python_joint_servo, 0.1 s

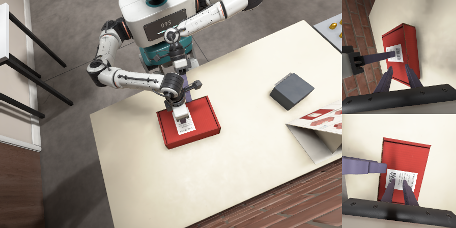R joints 107 18 -93 68 104 -98 -34, 541 -99 931, 1 0 -100, 100 -9 1, 27. L joints 118 10 -99 116 67 -81 14, 475 -42 951, 71 -11 -69, -69 6 -72, 44. Torso joints 233. Base. Camera 856 -135 1673, -43 0 -91, 35 92 -17
right.servo_j([1.866, 0.313, -1.627, 1.194, 1.814, -1.704, -0.593])
right.gripper.move(0.027)
left.servo_j([2.059, 0.183, -1.734, 2.023, 1.162, -1.405, 0.249])
left.gripper.move(0.044)
torso.move(0.233)
base.move(0.000, 0.000, 0.000)

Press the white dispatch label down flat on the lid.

right.servo_j([1.851, 0.336, -1.628, 1.253, 1.809, -1.687, -0.559])
left.servo_j([2.069, 0.427, -1.696, 2.095, 1.272, -1.333, 0.059])
left.gripper.move(0.057)
